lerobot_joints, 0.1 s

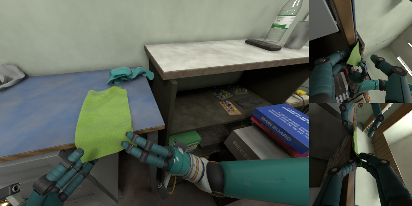R joints 42 29 -93 72 42 64 -34, 335 56 818, 22 90 38, -65 -16 74, 0, tips 0 -9 146, 12 5 147, -12 4 147. L joints 0 45 -59 95 -137 -60 -41, 302 152 815, 78 -53 34, -46 -12 88, 47, tips 0 33 145, 12 -32 146, -12 -32 146. Torso joints 487. Base. Head 0 40. Camera 193 0 1053, 77 0 -64, 0 -100 0
{"right_j1.pos": 42.4, "right_j2.pos": 28.8, "right_j3.pos": -93.1, "right_j4.pos": 72.0, "right_j5.pos": 41.6, "right_j6.pos": 64.5, "right_j7.pos": -33.8, "right_grip.pos": 0, "right_thumb_x.pos": 0.0, "right_thumb_y.pos": -8.9, "right_thumb_z.pos": 146.0, "right_index_x.pos": 11.5, "right_index_y.pos": 4.6, "right_index_z.pos": 147.0, "right_middle_x.pos": -11.5, "right_middle_y.pos": 4.2, "right_middle_z.pos": 147.3, "left_j1.pos": 0.2, "left_j2.pos": 45.4, "left_j3.pos": -59.1, "left_j4.pos": 95.2, "left_j5.pos": -136.8, "left_j6.pos": -60.2, "left_j7.pos": -41.2, "left_grip.pos": 38, "left_thumb_x.pos": 0.0, "left_thumb_y.pos": 32.9, "left_thumb_z.pos": 145.2, "left_index_x.pos": 11.5, "left_index_y.pos": -31.5, "left_index_z.pos": 146.5, "left_middle_x.pos": -11.5, "left_middle_y.pos": -31.7, "left_middle_z.pos": 146.5, "t1.pos": 486.8, "forward.pos": 0.0, "left.pos": 0.0, "turn_left.pos": 0.0, "pan.pos": 0.0, "tilt.pos": 40.0}

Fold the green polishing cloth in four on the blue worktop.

{"right_j1.pos": 42.4, "right_j2.pos": 28.8, "right_j3.pos": -93.0, "right_j4.pos": 72.0, "right_j5.pos": 41.6, "right_j6.pos": 64.5, "right_j7.pos": -33.8, "right_grip.pos": 0, "right_thumb_x.pos": 0.0, "right_thumb_y.pos": 14.2, "right_thumb_z.pos": 132.7, "right_index_x.pos": 11.5, "right_index_y.pos": -12.8, "right_index_z.pos": 138.4, "right_middle_x.pos": -11.5, "right_middle_y.pos": -13.3, "right_middle_z.pos": 138.3, "left_j1.pos": 0.4, "left_j2.pos": 45.2, "left_j3.pos": -59.1, "left_j4.pos": 94.9, "left_j5.pos": -136.8, "left_j6.pos": -60.3, "left_j7.pos": -41.1, "left_grip.pos": 30, "left_thumb_x.pos": 0.0, "left_thumb_y.pos": 27.9, "left_thumb_z.pos": 145.2, "left_index_x.pos": 11.5, "left_index_y.pos": -26.5, "left_index_z.pos": 146.4, "left_middle_x.pos": -11.5, "left_middle_y.pos": -26.7, "left_middle_z.pos": 146.5, "t1.pos": 486.8, "forward.pos": 0.0, "left.pos": 0.0, "turn_left.pos": 0.0, "pan.pos": 0.0, "tilt.pos": 40.0}
